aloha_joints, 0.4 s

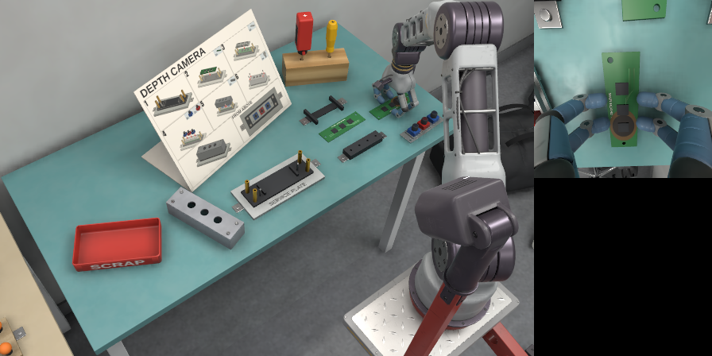R joints 33 44 92 0 44 -33, 825 -336 0, 1 0 -100, 100 0 1, 36, tips 18 -27 130, 18 25 130, -18 25 130, -18 -26 130. Torso joints 333. Camera 92 653 1150, 50 -36 -79, -59 -81 0
[0.577, 0.766, 1.598, 0.004, 0.767, -0.576, 0.28, 0.018, -0.027, 0.130, 0.018, 0.025, 0.130, -0.018, 0.025, 0.130, -0.018, -0.026, 0.130, 0.333]

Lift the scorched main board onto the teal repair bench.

[0.576, 0.770, 1.599, 0.003, 0.762, -0.575, 0.33, 0.018, -0.030, 0.130, 0.018, 0.029, 0.130, -0.018, 0.029, 0.130, -0.018, -0.029, 0.130, 0.333]
